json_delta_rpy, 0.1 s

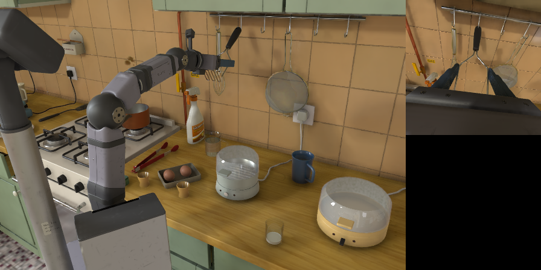R 381 -508 435, 52 -82 -25, -85 -53 0, 88. Camera -719 68 734, 82 -37 -43, -43 -90 -4

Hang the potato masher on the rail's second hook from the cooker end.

{"arm": {"position": {"x": 3.7, "y": -4.7, "z": -8.9}, "rotation": {"roll": -2.6, "pitch": -1.6, "yaw": 0.0}, "grip": 0.61}}
